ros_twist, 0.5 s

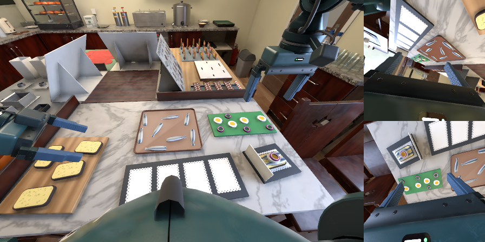R 397 -268 264, 0 0 -100, 0 100 0, 110. L 330 253 191, 17 -70 -69, 91 39 -17, 110. Base. Camera 110 -5 468, 71 -5 -71, -7 -100 0

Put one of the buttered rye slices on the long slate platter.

right_twist: {linear: {x: 0.000, y: 0.000, z: 0.000}, angular: {x: 0.00, y: 0.00, z: 0.00}}
right_gripper: {position: 0.110}
left_twist: {linear: {x: -0.080, y: 0.207, z: -0.111}, angular: {x: 0.97, y: -0.10, z: -0.43}}
left_gripper: {position: 0.110}
cmd_vel: {linear: {x: 0.000, y: 0.000}, angular: {z: 0.000}}
